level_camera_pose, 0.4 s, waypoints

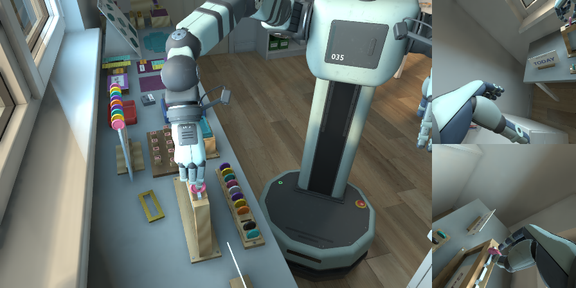R -47 442 455, 0 100 2, 13 2 -99, 5, tips 13 27 104, 13 52 106, 5 37 60, -9 34 54. L 339 323 448, 0 100 0, 39 0 92, 81, tips 13 10 103, 18 -89 104, 3 -89 105, -11 -90 102. Base. Camera 1395, -2 62 79, 100 3 0
R488611364500600502513502401005t500500500i500500500m500500500r500500500 L585581362500600500539500592081t500500500i500500500m500500500r500500500 B500500500

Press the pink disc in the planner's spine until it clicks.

R489607362501600497519497402005i500500499m500500502r500500501
